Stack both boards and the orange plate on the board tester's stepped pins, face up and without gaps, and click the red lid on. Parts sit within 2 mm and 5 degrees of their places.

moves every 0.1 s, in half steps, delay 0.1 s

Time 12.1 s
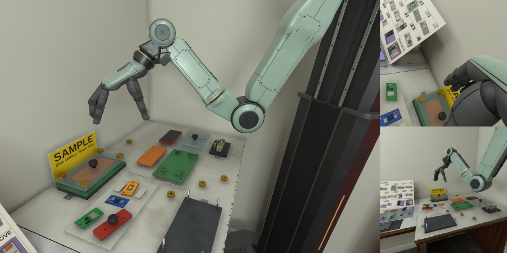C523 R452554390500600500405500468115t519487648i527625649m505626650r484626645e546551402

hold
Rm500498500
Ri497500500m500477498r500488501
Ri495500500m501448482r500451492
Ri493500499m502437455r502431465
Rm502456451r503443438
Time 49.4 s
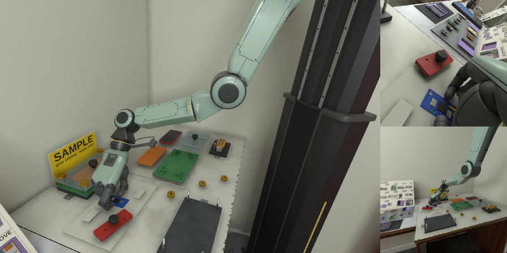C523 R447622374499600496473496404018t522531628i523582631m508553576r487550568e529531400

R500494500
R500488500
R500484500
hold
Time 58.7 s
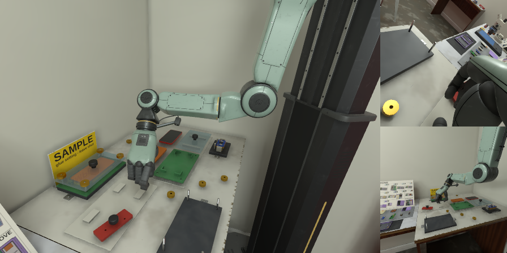C523 R470605378501600497499497400022t522527629i523585630m508552590r487549580e552536398

R430498417496454501500
R433498418496458501500
R440498428498466501500
R452498443498476501500
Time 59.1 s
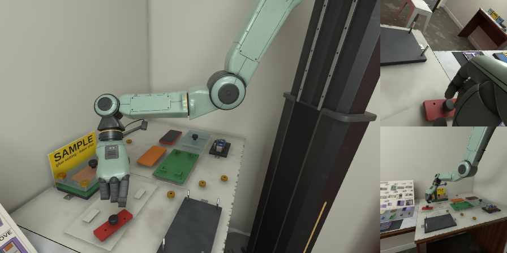C523 R456605360502600497532496405022t522527629i523585630m508552590r487549580e527531395

R468504463498484501500
R482510479499492503500
R492508490
hold
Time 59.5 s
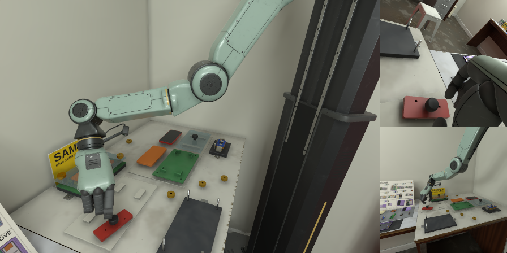C523 R450607353502600497542496409022t522527629i523585630m508552590r487549580e513524391

hold
hold
R508508497500498500500
R513516493
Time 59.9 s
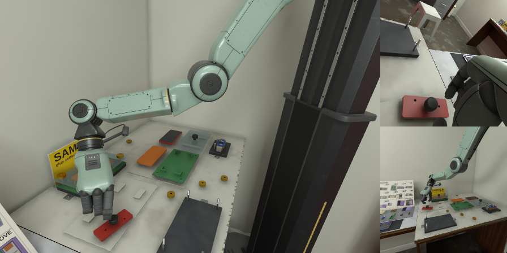C523 R450607352501600496542496409022t522527629i523585630m508552590r487549580e512524391

R519526489499500498500
R521532488
R514534493
R505528496
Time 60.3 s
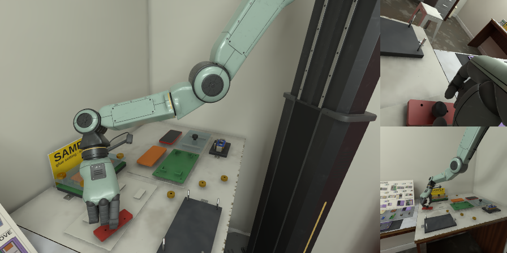C523 R454613350502600496542496409022t522527629i523585630m508552590r487549580e513525390

R499520498
R500512500
R500504500
hold
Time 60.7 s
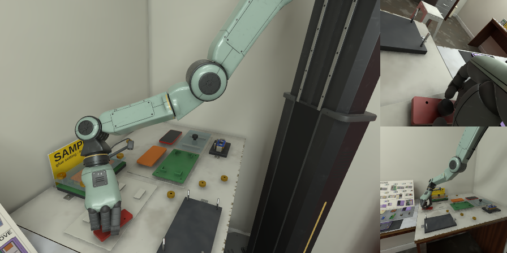C523 R454617350502600496542495409022t522527629i523585630m508552590r487549580e511523389

R500500500
Rt500502499i500498500
Rt500506499i501495500
Rt500509500i501492500
Rt500511500i501490500
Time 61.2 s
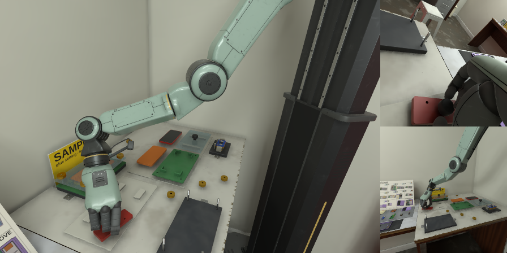C523 R454617350502600496542496409019t522529629i523582631m508552590r487549580e511523389

Ri500495500
Rt500496500i500500499
Rt500497498i501496497m500500498r500500498
Rt501502497i502492496m500499496r500500496
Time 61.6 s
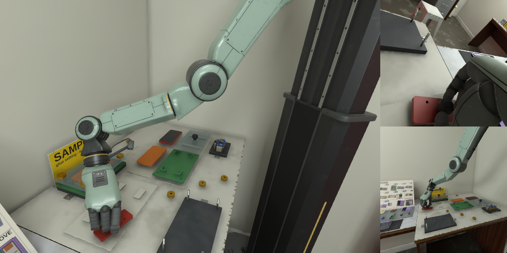C523 R454617350502600496542496409010t522536629i523577631m508552590r487549580e511523389

Rt501507496i502491496
Rt501507497m500500496r500500496
Rt500508497i501490497m500500496r500500497
Rm500500496r500500497
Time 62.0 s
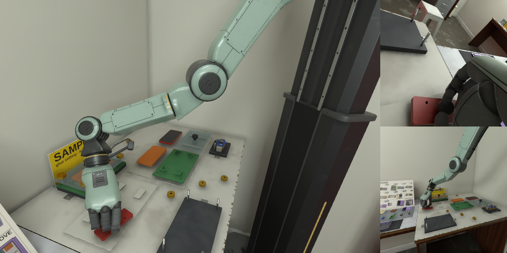C523 R454618350502600496542496409008t523535628i525574629m508552585r487549576e511523389

Rm500500496r500501497
R500496500t500508497m500500496r500501497
R500478500
R501456504m500501497r500501497
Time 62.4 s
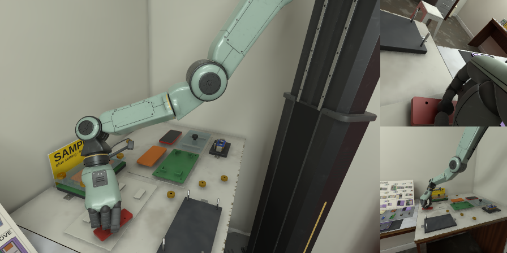C523 R454617350502600496542495409008t523536628i524574630m508552580r487550572e512524389

R512446517
R524444532
R536456549499498498500m500501499r500501498
R548476570
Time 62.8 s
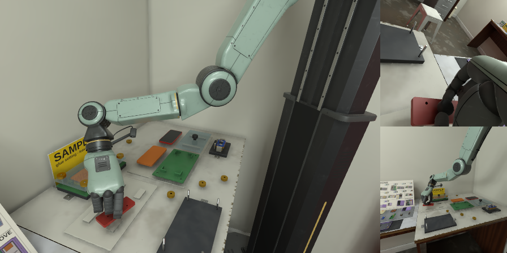C523 R457606353502600496542496409008t522536629i524574631m508553577r487551569e520528392

R557494584
R562500586
R562502586
R563502588
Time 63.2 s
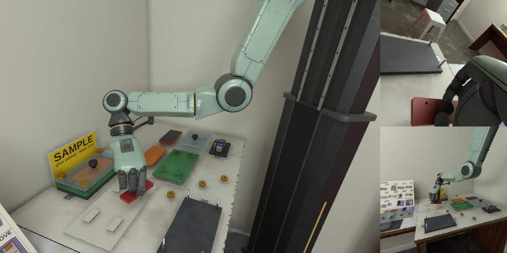C523 R468603370502600495543495410009t522536629i524574631m508554576r487552567e534533397

R563502588502508499500
R561502589502522499500
R559502583501538497500
R554502574501550497500
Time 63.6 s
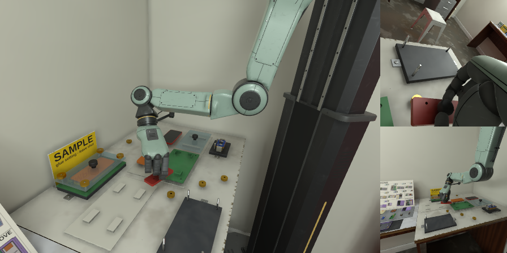C523 R481603389501600495535495407009t522536629i524574631m508554576r487552567e548536400

R550502569504556499500
R549502565504558499500
R545502562502560499500
R545502561502560499500
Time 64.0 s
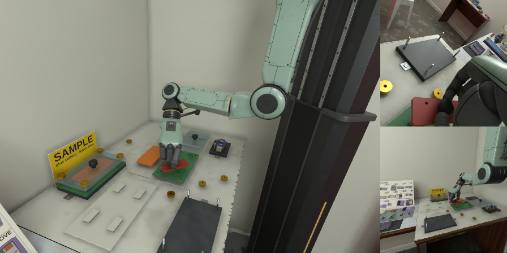C523 R493603405499600494495494400009t522536629i524574631m508554576r487552567e563537396

R545500561502562499500
R542500559504562499500
R542502559503564497500
R542502559501566497500
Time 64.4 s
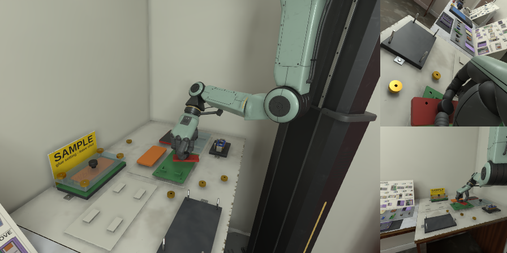C523 R502603418497600495451494413009t522536629i524574631m508554576r487552567e570536386

R542502559502566499500
R543502561504568499500
R545502562503570497500
R548500564503574497500
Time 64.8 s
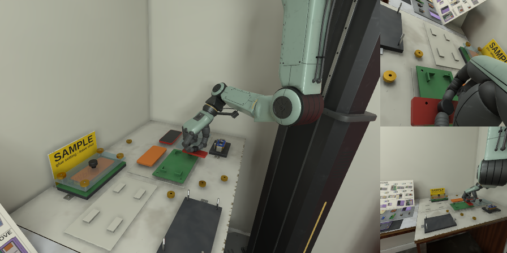C523 R511603431495600497415494448009t522536629i524574631m508554576r487552567e570534375

R547500568503576497500
R550502569501576497500
R551502573502576499500
R552500575504576499500
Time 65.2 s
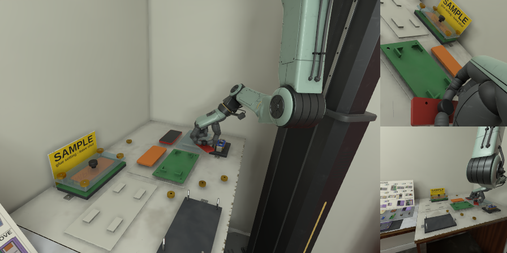C523 R522603446496600499400496502009t522536629i524574631m508554576r487552567e565532367

R555500578503576497500
R558502581501574497500
R555502576501566497500i502489495
R546504564503552497500
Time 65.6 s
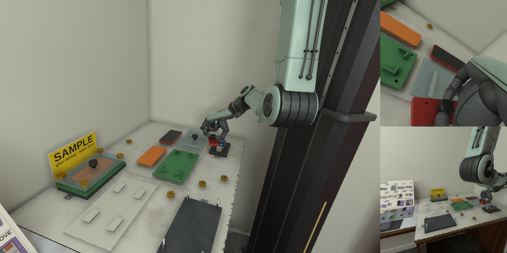C523 R535603465496600502420496560009t522536629i524574631m508554576r487552567e559532366

R531512544503532497500
R517520524501514497500
R508516510
R503508503
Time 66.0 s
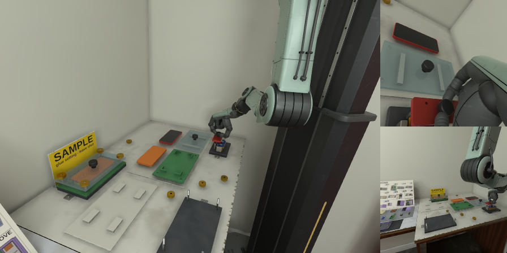C523 R540606473498600503434496575009t522536629i524574630m508554576r487552567e559533368

hold
hold
hold
R501500497
R504500494
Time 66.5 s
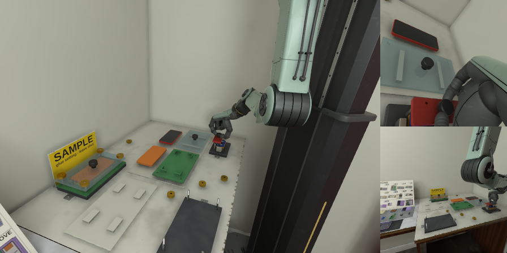C523 R541607473498600503434496575009t522536629i524574630m508554576r487552567e559533369

R507500491
R507500491
R507500491501502502500
R507500491
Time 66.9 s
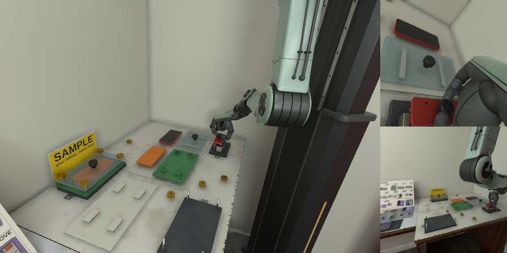C523 R542607472498600503434496575009t522536629i524574630m508554576r487552567e558532367

R508500493
R508500493
R506502492
R502504495
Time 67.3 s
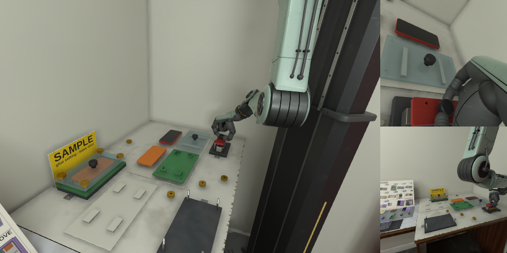C523 R544607470498600504434496575009t522536629i524574630m508554576r487552567e556532365

R502506499
R500508500
R500508500
R500508500
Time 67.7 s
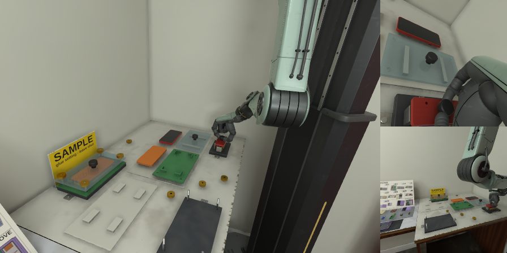C523 R544609469498600504434496575009t522536629i524574630m508554576r487552567e556532366

R500508500
hold
hold
R500502500
R500508500
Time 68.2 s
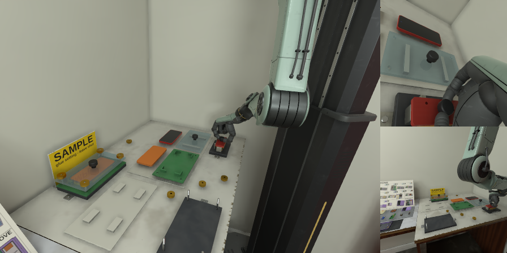C523 R544610469498600504434496575009t522536629i524574630m508554576r487552567e556532366

R500514500
R500518500
R500520500500500500500t501507498
R500522500
